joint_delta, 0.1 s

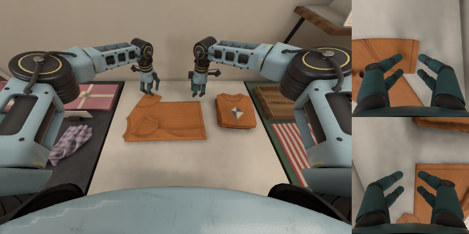R joints 99 19 -111 66 -75 77 42, 572 -109 62, 0 0 -100, -100 -4 0, 28, tips 18 -22 131, 19 22 131, -19 22 131, -19 -22 131. L joints 96 17 -112 56 -74 76 12, 599 135 46, 0 0 -100, 91 -42 0, 31, tips 18 23 131, 19 -24 131, -19 -23 131, -19 23 131. Torso joints 627. Base. Head 0 57. Camera 125 0 513, 54 0 -84, 0 -100 0

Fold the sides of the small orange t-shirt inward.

R503522494556491486532499t500500500i500500500m500501501r500500500 L495507498507496493485501t500500500i500500500m500500500r500500500
